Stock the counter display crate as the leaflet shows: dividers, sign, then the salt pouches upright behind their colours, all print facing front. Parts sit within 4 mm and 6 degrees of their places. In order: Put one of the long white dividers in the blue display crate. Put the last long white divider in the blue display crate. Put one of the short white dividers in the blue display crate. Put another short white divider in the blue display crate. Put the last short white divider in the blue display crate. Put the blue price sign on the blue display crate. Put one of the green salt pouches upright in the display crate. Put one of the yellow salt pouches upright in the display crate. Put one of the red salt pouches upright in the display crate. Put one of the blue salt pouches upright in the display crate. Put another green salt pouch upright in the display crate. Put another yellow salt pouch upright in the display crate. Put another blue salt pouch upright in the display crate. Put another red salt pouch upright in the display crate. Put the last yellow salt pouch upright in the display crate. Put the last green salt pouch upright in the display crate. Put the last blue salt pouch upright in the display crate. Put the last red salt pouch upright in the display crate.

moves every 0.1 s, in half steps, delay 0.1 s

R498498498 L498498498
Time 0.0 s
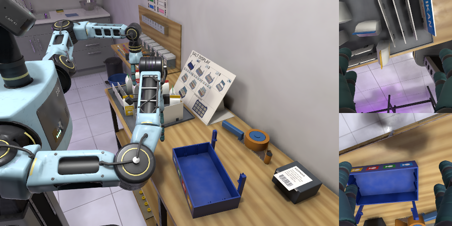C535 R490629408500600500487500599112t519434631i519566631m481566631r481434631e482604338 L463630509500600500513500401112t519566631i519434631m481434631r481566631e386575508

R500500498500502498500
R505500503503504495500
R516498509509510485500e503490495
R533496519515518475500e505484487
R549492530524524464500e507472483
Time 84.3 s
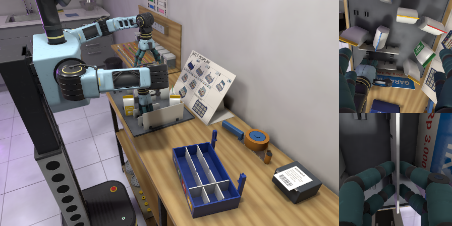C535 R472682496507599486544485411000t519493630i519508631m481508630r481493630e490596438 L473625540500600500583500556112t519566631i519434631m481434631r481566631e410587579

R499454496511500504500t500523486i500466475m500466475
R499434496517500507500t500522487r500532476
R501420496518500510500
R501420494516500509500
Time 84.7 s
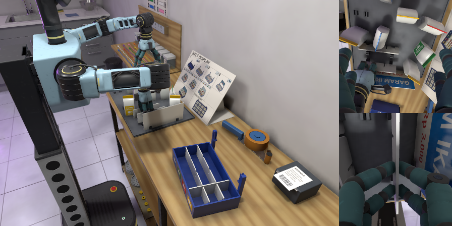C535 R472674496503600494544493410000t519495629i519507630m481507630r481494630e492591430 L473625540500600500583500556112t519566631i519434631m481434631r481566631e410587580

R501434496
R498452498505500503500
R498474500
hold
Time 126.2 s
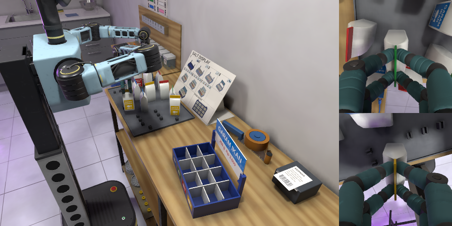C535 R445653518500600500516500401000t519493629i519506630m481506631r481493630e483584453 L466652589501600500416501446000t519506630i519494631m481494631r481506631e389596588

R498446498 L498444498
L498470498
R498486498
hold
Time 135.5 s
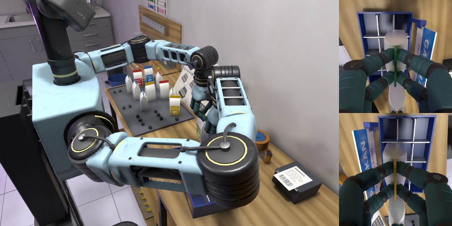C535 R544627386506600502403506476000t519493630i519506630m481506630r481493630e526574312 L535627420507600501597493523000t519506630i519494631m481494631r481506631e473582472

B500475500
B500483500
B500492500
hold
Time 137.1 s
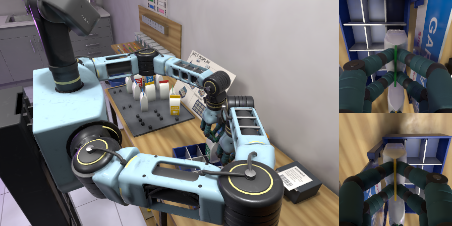C535 R552646377505600502403505477000t519493630i519506630m481506630r481493630e532582302 L544645411506600501597494524000t519506630i519494631m481494631r481506631e480590459

hold
hold
hold
hold
hold
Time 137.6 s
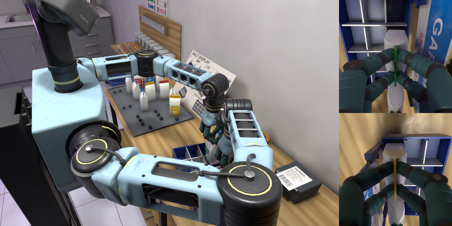C535 R552646377505600502403506477000t519493630i519506630m481506630r481493630e532582301 L544646411507600501597493524000t519506630i519494631m481494631r481506631e480591459

R495500503498500500500 L496500501500500498500
R495508503 L495508503
R497532505 L497534504
R497556504498500500500t501519489i499467475m499466472r499534473 L497560504500498498500
R498574502e509522518 L497576504
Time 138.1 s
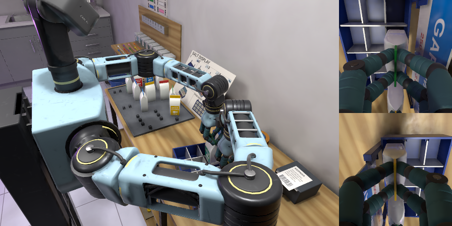C535 R552648377505600502403506477000t519493630i519506630m481506630r481493630e533582302 L543648411507600501597493524000t519506630i519494631m481494631r481506631e480592459

R496576501e507524514 L496574501
R496558501e505516513 L496554501
R494534501 L496532501
R496514499 L496514501
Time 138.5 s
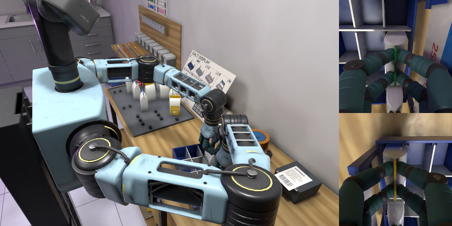C535 R552662378505600501403505477000t519493630i519506630m481506630r481493630e534587305 L544662411507600502597492525000t519506630i519494631m481494631r481506631e480598458

hold
hold
hold
hold
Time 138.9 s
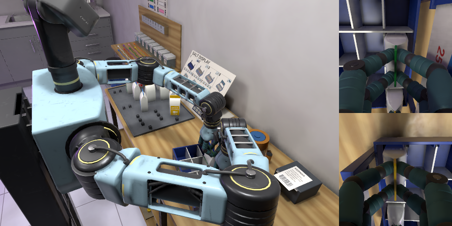C535 R552663377506600501403506477000t519493630i519506630m481506630r481493630e534587305 L544663411508600502597492525000t519506630i519494631m481494631r481506631e480599458

Rt500510496i499482490m499481489r499520489 Lt500490495i500520489m500520489r500480489
Rt500501500i500501500m500500501r500499500 Lt500499500i500499500m500499500r500501500
R498498502t500498500i500502500m500502500r500498500 L498498502t500502500i500498500m500498500r500502500
R498496502t500496500i500504500m500504500r500496500 L498496502t500504500i500496500m500496500r500504500
R498488502 L498488502i500497500m500497500
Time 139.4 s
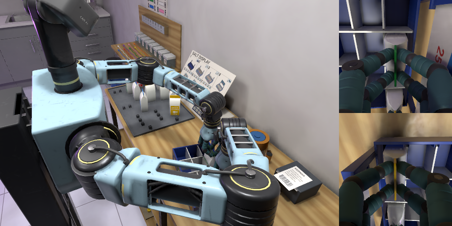C535 R552663377506600501403506477001t519491630i519508631m481508631r481491631e534587305 L544663412508600502597492525001t519508630i519491631m481492631r481509631e480599458

R498472502 L498474500t500503500
R498440502 L498444502t500501500i500498500m500498500r500501500
R498406502 L496414501
R497378504500502500500t500501500i500502500m500502500 L495386503i500498500m500498500r500501500
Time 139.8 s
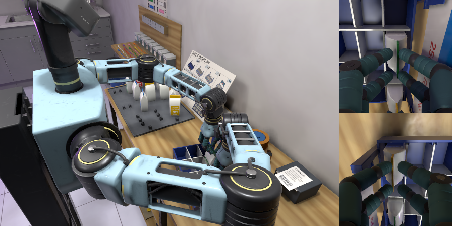C535 R552654378506600501403506477006t519489630i519510631m481510631r481489630e533584304 L544655412508600502597492525007t519511630i519489631m481489631r481511631e480595459

R498366512500510502500t500499500r500499500 L494374509500494500500t500501501r500502500
R502384539500534502500i500502500m500503500r500498500 L491392533500478502500
R506416571499562504500i500502500 L487424563499456504500t500502501i500499500m500499500
R513452609499592504500t499498501e522466617 L482470602497432504500t500501500
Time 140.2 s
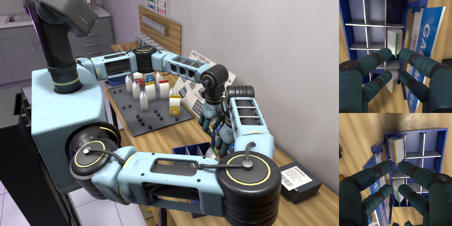C535 R553634383505600500400505494008t519488630i519512631m481513631r481487630e534577308 L543636416508600502593492535009t519513631i519487631m481487631r481513631e478586462

R516476632499612504500e517474640 L478504630497412504500
R518490642502624502500 L473528646497402505500
R516494644504628503500 L470534649497398505500
R515496638504626501500 L470534647497396505500
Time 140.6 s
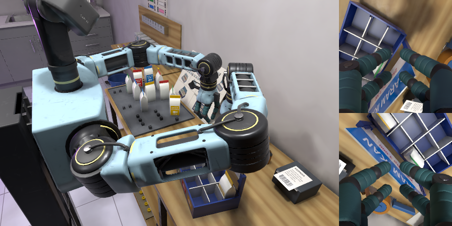C535 R556631403501600497415503552011t518486631i519513631m481513631r481487631e535574327 L539638437504600503566495575010t519513631i519487631m481487631r481513631e472587472

R515496629506618499500r500500501 L471532645497396504500
R512496602504594499500 L473532646497396504500
R508498573505566497500 L473534646496398501500
R503498537503536496500 L475540634496406501500
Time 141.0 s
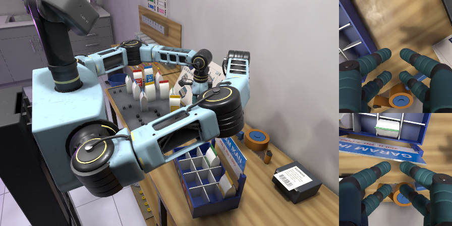C535 R558631426499600499469501595011t518486631i519513631m481513631r481487631e529576355 L534645466500600501501499600010t519513631i519487631m481487631r481513631e459591486

R502500513503516496500 L478544612498420500500
L485542575500446500500
L492534541502468500500
L497522514
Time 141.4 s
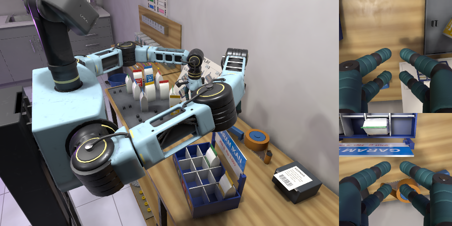C535 R558631428500600499476500597011t518486631i519513631m481513631r481487631e528576357 L531651481500600499465501594010t519513631i519487631m481487631r481513631e454593490

L497510504
hold
hold
hold
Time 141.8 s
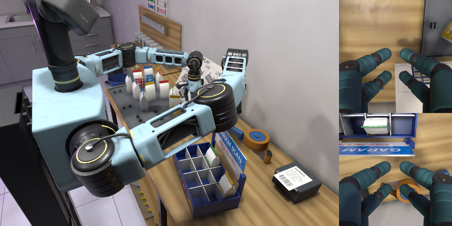C535 R559631428500600500475500597011t518486631i519513631m481513631r481487631e529576357 L530654483500600500461500592010t519513631i519487631m481487631r481513631e454595490

hold
hold
L499498496
R499500494 L502498492
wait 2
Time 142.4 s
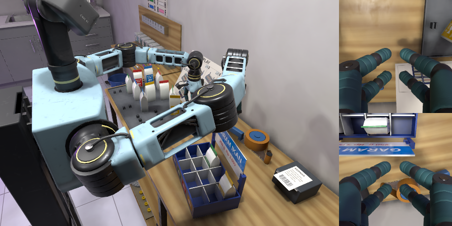C535 R559631428500600500475500597011t518486631i519513631m481513631r481487631e529576357 L531654482500600500462500592010t519513631i519487631m481487631r481513631e454595490

R499498496
R499498496
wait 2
B500504500
B500509500
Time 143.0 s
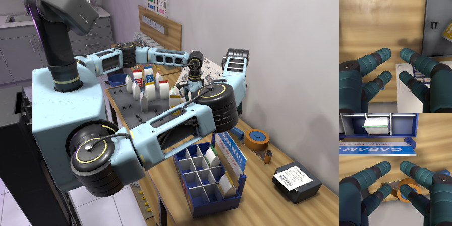C535 R559631428500600500475500597011t518486631i519513631m481513631r481487631e529576357 L531653482500600500462500592010t519513631i519487631m481487631r481513631e454595490

B500516500
B500522500
B500528500
B500534500
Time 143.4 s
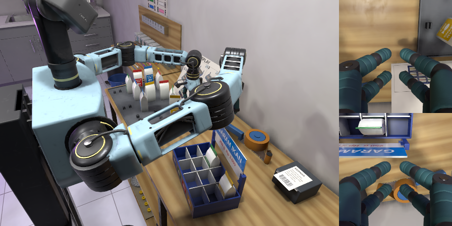C535 R556631434500600500476500597011t518486631i519513631m481513631r481487631e525576365 L528653488500600500462500592010t519513631i519487631m481487631r481513631e450595498

B500539500
B500544500
B500549500
B500553500
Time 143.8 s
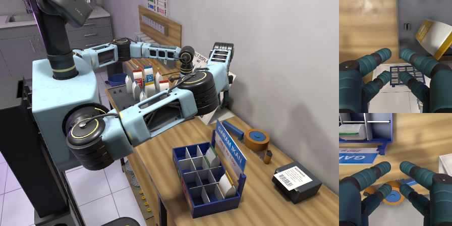C535 R548631449500600500476500597011t518486631i519513631m481513631r481487631e517576381 L520653503500600500462500592010t519513631i519487631m481487631r481513631e442595514

B500557500
B500560500
B500563500
B500565500
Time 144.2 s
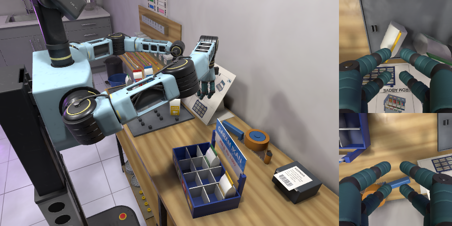C535 R538631471500600500476500597011t518486631i519513631m481513631r481487631e506576403 L510653525500600500462500592010t519513631i519487631m481487631r481513631e432595536

B500567500
B500568500
B500569500
B500568500
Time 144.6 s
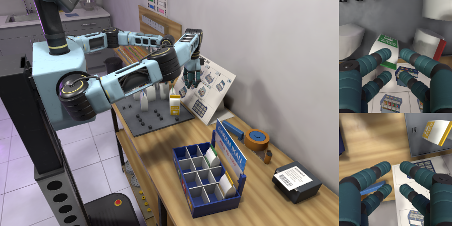C535 R525631496500600500476500597011t518486631i519513631m481513631r481487631e493576428 L497653550500600500462500592010t519513631i519487631m481487631r481513631e419595561

B500567500
B500565500
B500564500
B500561500
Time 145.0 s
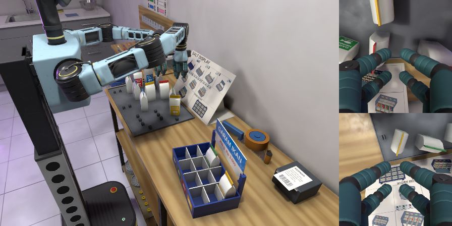C535 R513631521500600500476500597011t518486631i519513631m481513631r481487631e481576453 L485654576500600500462500592010t519513631i519487631m481487631r481513631e407595586

B500558500
B500554500
B500550500
B500545500
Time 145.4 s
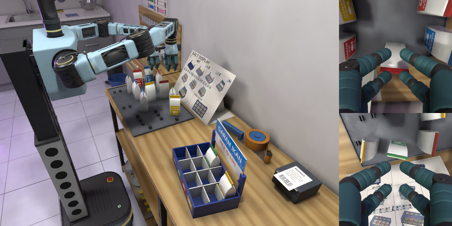C535 R502631543500600500476500597011t518486631i519513631m481513631r481487631e471576474 L474654597500600500462500592010t519513631i519487631m481487631r481513631e397595607

B500540500
B500535500
B500529500
B500523500
